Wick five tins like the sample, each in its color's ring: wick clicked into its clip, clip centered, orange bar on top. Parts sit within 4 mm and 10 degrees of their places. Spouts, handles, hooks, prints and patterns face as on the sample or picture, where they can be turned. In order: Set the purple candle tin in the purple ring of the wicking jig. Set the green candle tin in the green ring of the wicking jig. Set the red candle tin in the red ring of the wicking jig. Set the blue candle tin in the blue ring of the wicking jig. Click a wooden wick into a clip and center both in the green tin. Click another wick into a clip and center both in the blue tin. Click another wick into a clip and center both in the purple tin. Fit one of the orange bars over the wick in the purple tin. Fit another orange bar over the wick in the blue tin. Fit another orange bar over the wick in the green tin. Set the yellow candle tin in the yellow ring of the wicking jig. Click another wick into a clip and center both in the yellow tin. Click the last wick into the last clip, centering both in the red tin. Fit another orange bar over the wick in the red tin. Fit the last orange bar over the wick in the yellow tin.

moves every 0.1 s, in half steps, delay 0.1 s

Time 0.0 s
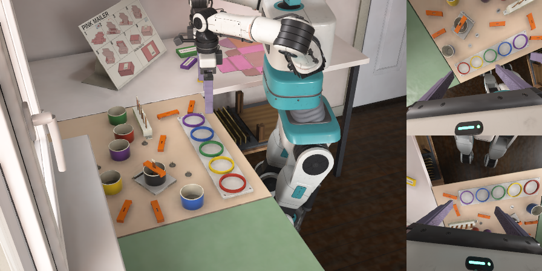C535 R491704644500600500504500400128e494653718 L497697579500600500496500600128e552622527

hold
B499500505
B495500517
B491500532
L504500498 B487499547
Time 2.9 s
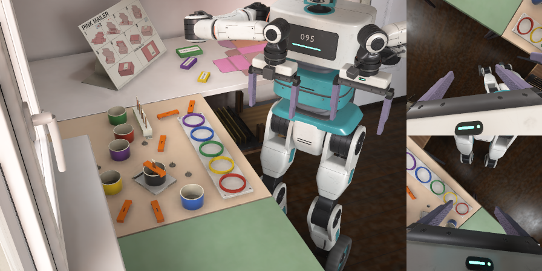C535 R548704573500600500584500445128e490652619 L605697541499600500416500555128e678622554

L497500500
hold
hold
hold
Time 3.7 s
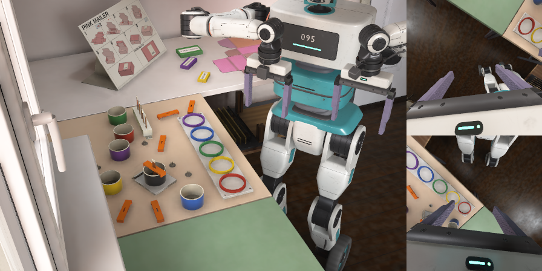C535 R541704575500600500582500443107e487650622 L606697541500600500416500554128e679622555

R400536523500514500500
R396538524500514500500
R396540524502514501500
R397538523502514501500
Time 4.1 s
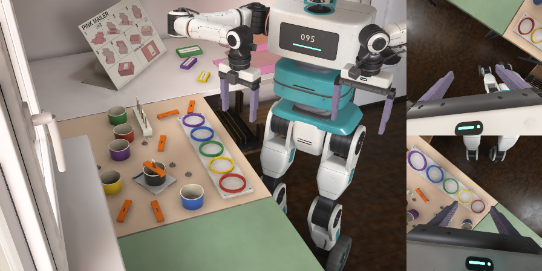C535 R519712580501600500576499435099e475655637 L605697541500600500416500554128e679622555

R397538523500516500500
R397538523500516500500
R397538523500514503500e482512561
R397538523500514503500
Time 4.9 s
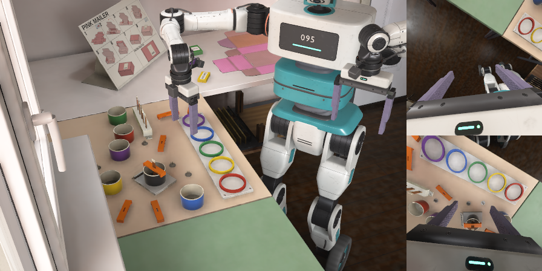C535 R474729590501600500559499420099e466665664 L605697541500600500416500554128e679622555

R397538523499516502500
R397538523499514502500
R397538523500514503500
R397536523502514501500
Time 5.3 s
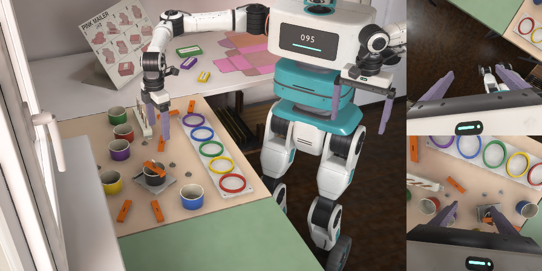C535 R451738595501600500550500414099e465669669 L605697541500600500416500554128e679622555

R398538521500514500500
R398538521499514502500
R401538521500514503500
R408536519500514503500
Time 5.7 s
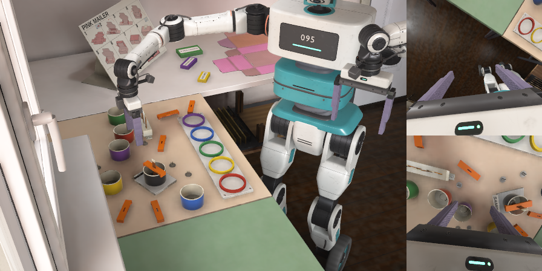C535 R428746601501600500541500409099e465672666 L605697541500600500416500554128e679622555

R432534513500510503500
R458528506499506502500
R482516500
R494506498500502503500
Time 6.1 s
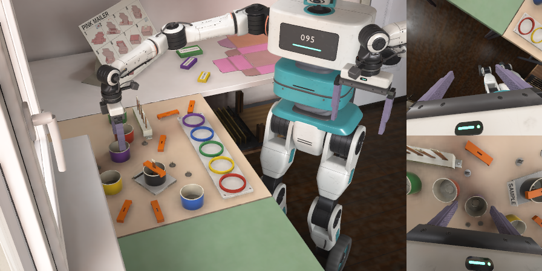C535 R415753604501600500534500406099e467676657 L605697541500600500416500554128e679622555

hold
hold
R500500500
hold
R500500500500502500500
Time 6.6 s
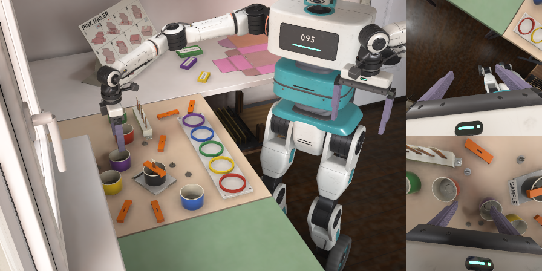C535 R415754603500600500534500406099e467676656 L605697541500600500416500554128e679622555

R504496498500514497500
R510492498500530497500
R515490494501542496500
R519490493501552493500
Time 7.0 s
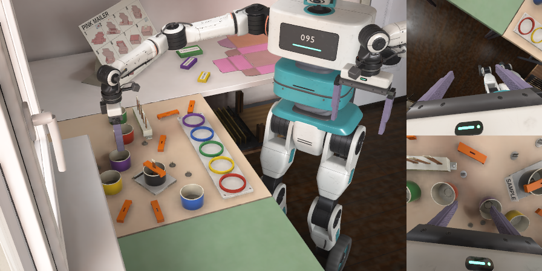C535 R416752603501600500519500402099e467676657 L605697541500600500416500554128e679622555

R524492487500558494500
R526494488500560494500
R523496485498562493500
R520498480496562492500
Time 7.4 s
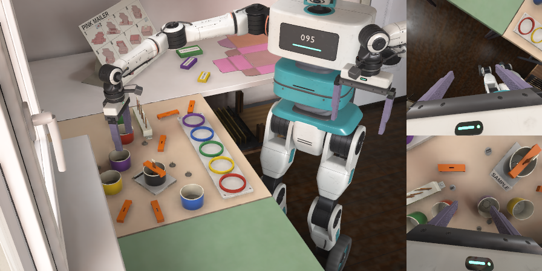C535 R422751600506600499475500403099e467675657 L606697541500600500416500554128e679622555

R514500475496562492500
R506500474495562493500
R498502472494564495500
R491502474494564495500
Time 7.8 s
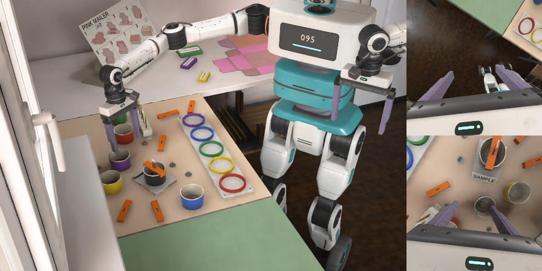C535 R424751595509599492433500425099e467676657 L606697541500600500416500554128e679622555

R484502476495562496500
R480502478495560496500
R480504480494556498500
R484506484493548499500
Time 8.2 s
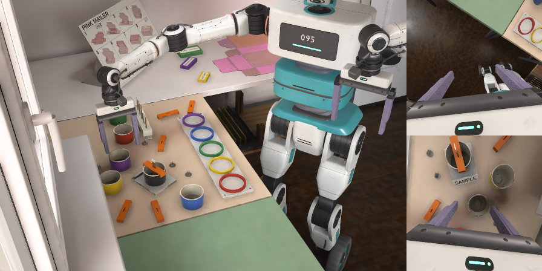C535 R420751590507599484407500464099e468677654 L606697541500600500416500554128e679622555

R485506490494540500500
R488506492496532499500
R494506495497518500500
R498506499
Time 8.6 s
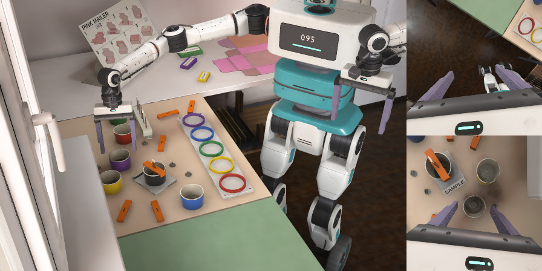C535 R418753587502598479400500492099e468678656 L605697541500600500416500554128e679622555

hold
hold
hold
R500510500
R500522500
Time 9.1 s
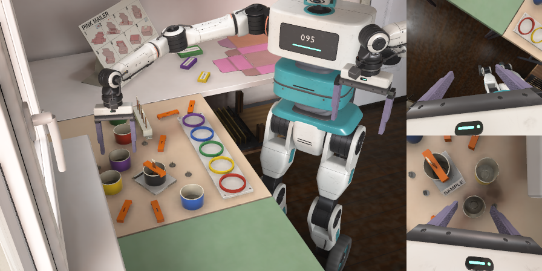C535 R418753587501598479400500492099e468678656 L606697541500600500416500554128e679622555

R500530500
R500532500
R501526498
R500518500
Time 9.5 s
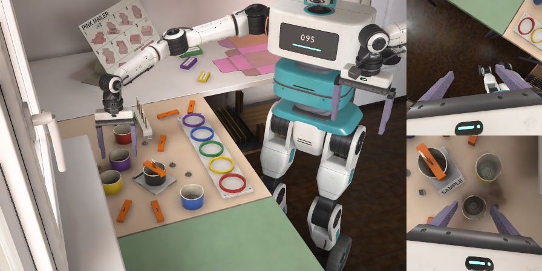C535 R417759588502598479400500491099e468681655 L605697541500600500416500554128e679622555

hold
R500502500
R498500499500500500470
hold
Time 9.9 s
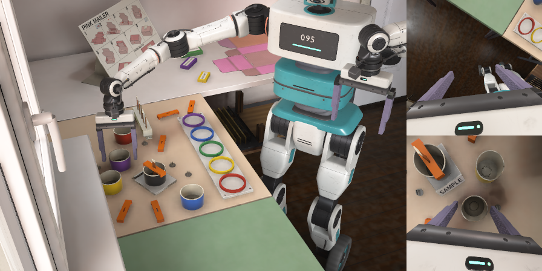C535 R418761588502598479400500491099e469682654 L605697541500600500416500554128e679622555

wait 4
R500500500500500500494
hold
hold
R511480509
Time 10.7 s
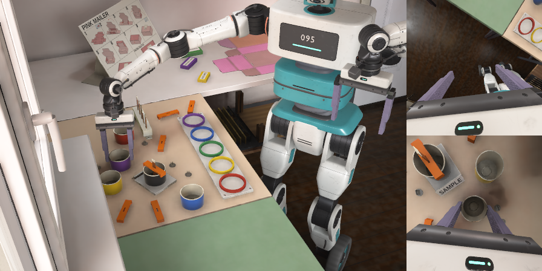C535 R417762587502598479400500491074e469682654 L605697541500600500416500554128e679622555

R523464522
R539462544e482468589
R555470559e487468605
R568478571e497476612
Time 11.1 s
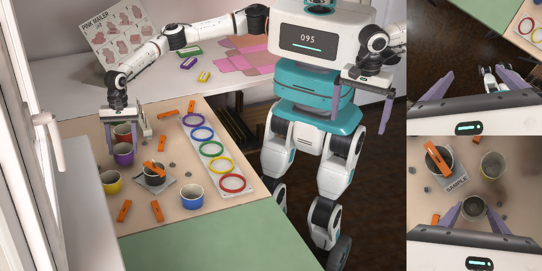C535 R422756592501598479400499492074e466678666 L605697541500600500416500554128e679622555

R576486577
R579492580
R579496580
R579498580
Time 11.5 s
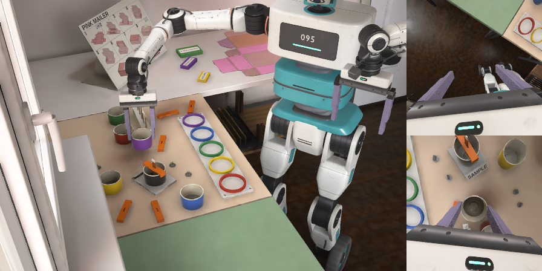C535 R438752609500598479400499492074e467673691 L606697541500600500416500554128e679622555

R578500582
R578502582
R578502582
R578502582
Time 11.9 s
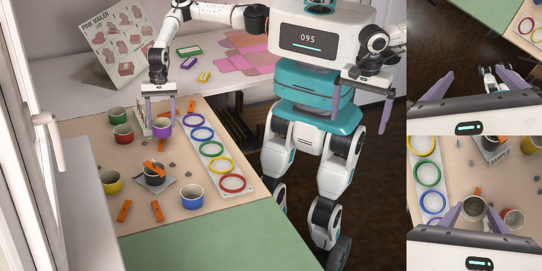C535 R455752626501598479400499492074e475669711 L605697541500600500416500554128e679622555

R578502582
R576502580
R573504575e565472563
R559508560
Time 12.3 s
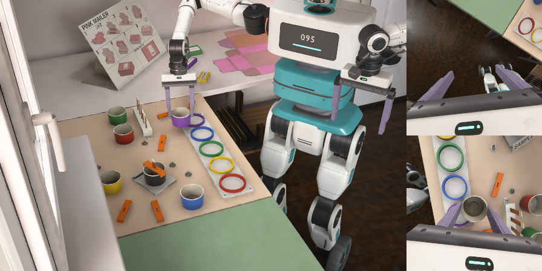C535 R472752644501598479400499492074e487661727 L605697541500600500416500554128e679622555

R540512539
R520512522
R506508508
R500504500
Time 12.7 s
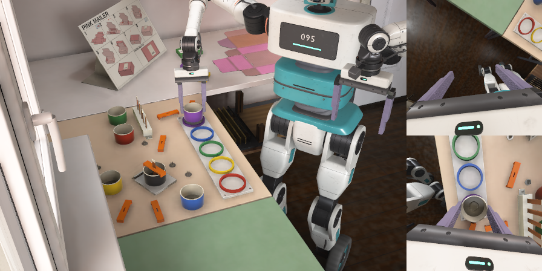C535 R481755654501598479400500492074e496658735 L606697541500600500416500554128e679621555

hold
hold
R499506502
R499512502
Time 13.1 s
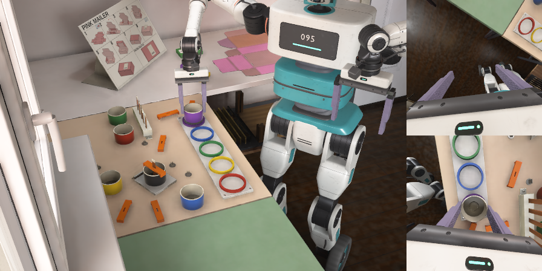C535 R482755654502598479400500491074e496658734 L605697541500600500416500554128e679621555

R499516502
R502518501
R500512500
R500506500500500500512
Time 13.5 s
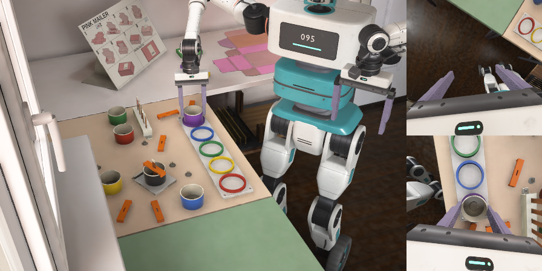C535 R481758654502598479400500491074e495658733 L605697541500600500416500554128e679621555

hold
hold
hold
hold
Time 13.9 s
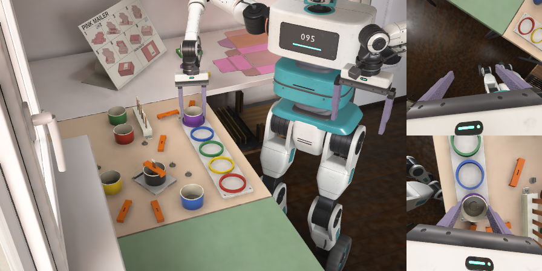C535 R481759654501598479400500491078e494658733 L606697541500600500416500554128e679621555

hold
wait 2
R500482500
R494466500
R473454504503496500500
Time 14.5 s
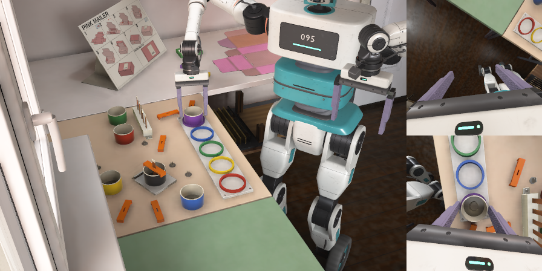C535 R481758654502598479400500491086e495658733 L605697541500600500416500554128e679621555

R448448506506494500513e500506500
R427454506507492501500e488514492
R411464509507492501500e477514483
R403470510507492501500e470514477
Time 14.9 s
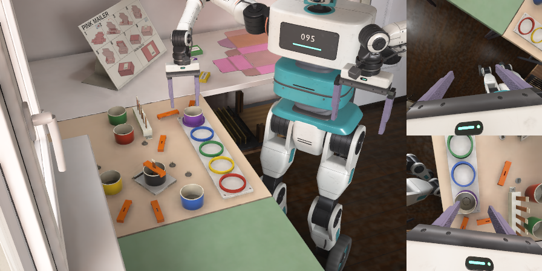C535 R471747655502598483401500487086e495659734 L606697541500600500416500554128e679621555

R401474508507492501500
R400476510506492502500
R400478510506492502500
R400480510507492504500
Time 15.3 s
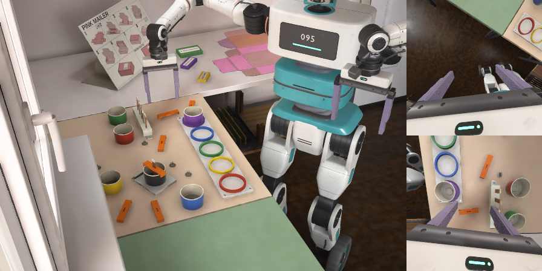C535 R450741657503599487402501481099e488661728 L605697541500600500416500554128e679621555

R399484508507492504500
R397490510507492504500
R397498510507492504500
R399512511509492505500
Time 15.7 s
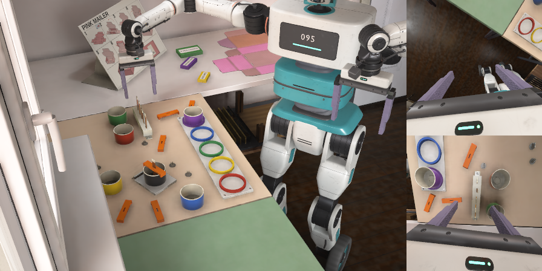C535 R428737659503600492403501475099e479665717 L606697541500600500416500554128e679621555

R403528510509492505500
R421550509506492505500
R444566508506492505500
R468562507506494505500
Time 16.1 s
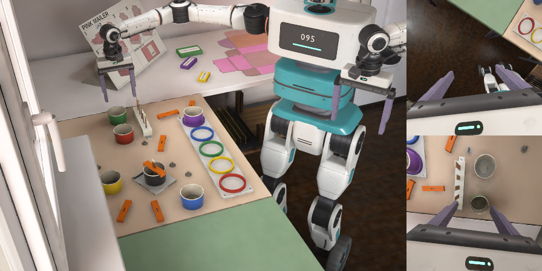C535 R408743661502600497405501469099e471671702 L605697541500600500416500554128e679621555

R485546503
R493524502
R497510503
R500504500502500501500
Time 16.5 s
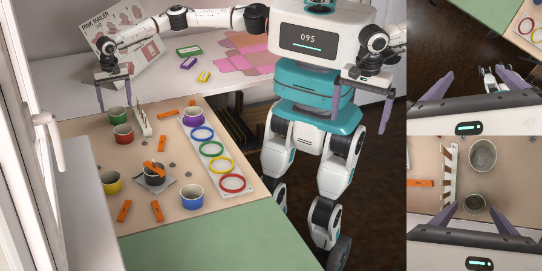C535 R404753662501600499406500466099e469674697 L605697541500600500416500554128e679621555

hold
hold
hold
R499510502
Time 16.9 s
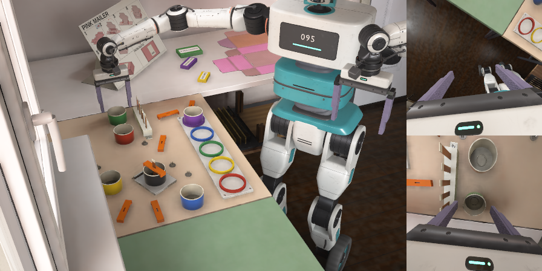C535 R404754662500600500406500466099e469674697 L605697541500600500416500554128e679621555

R499522502
R498528499
R500530497
R500524500
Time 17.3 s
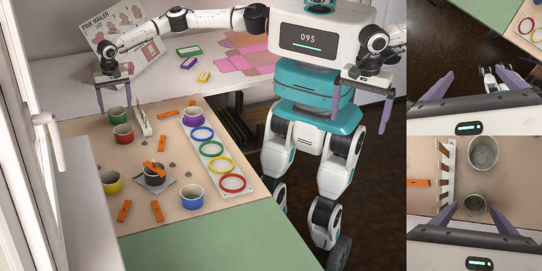C535 R403758662500600500406500466099e469675695 L605697541500600500416500554128e679621555

R500516503
R502508501
hold
hold
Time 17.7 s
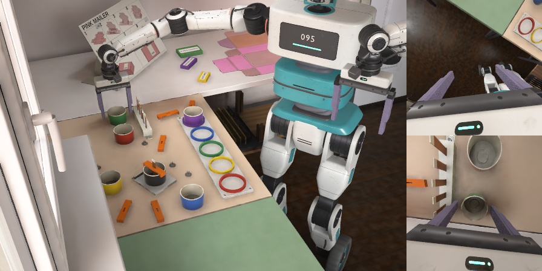C535 R404762662500600500406500466099e469677695 L605697541500600500416500554128e679621555

R498500499500500500470
hold
hold
R500500500
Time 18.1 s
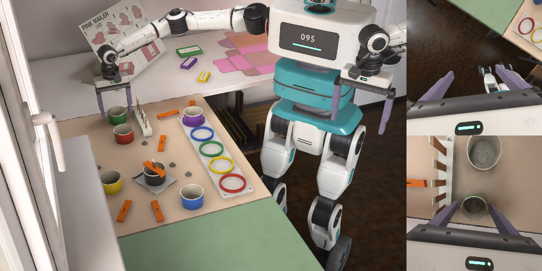C535 R403762662500600500406500466099e469677694 L605697541500600500416500554128e679621555

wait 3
R500500500500500500494
hold
hold
R503476500
R505448497
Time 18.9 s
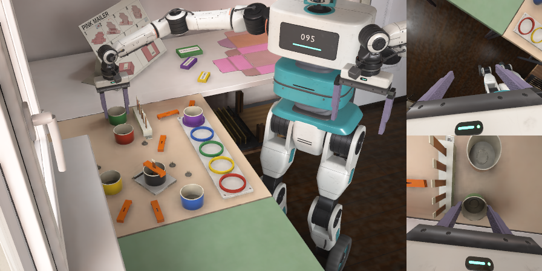C535 R403762662500600500406500466074e469677694 L605697541500600500416500554128e679621555

R514420493
R526404485
R543406477
R560420467
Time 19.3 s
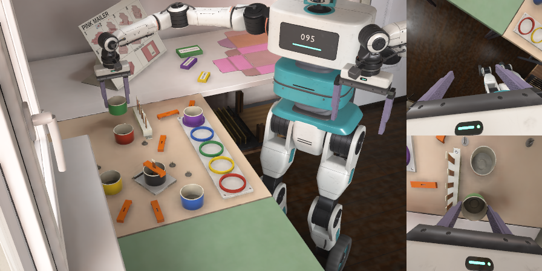C535 R407746660500600500406500466074e470672700 L605697541500600500416500554128e679621555

R576442457
R588462449
R595484444
R599500442
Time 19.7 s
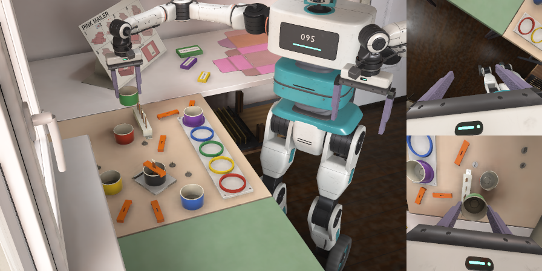C535 R422732651499600500406499466074e473668707 L606697541500600500416500554128e679621555

R599512442
R597520444
R597528444
R595530444
